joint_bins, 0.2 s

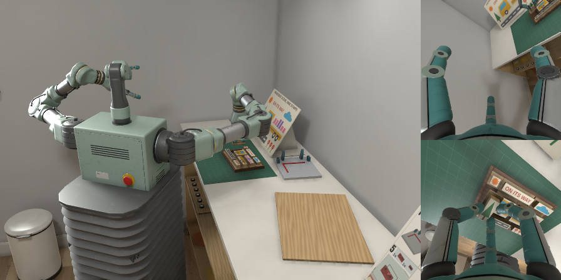R joints 90 37 -80 75 -133 117 -34, 605 -264 88, 7 2 -100, -85 -53 -7, 24, tips 0 -22 147, 16 10 146, -16 9 146. L joints 84 63 -33 140 -126 90 -99, 439 192 364, 77 -52 -37, -64 -64 -42, 142, tips 0 82 147, 71 -41 147, -71 -41 147. Torso joints 255. Base. Camera -1076 -716 846, 86 31 -40, 33 -94 -1

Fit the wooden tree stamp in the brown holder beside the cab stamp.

121 125 127 126 127 122 130 36 128 128 128 128 128 128 128 128 128 128 128 128 128 128 128 128 255 128 128 128 128 128 128 128 128 128 128 128 128 128
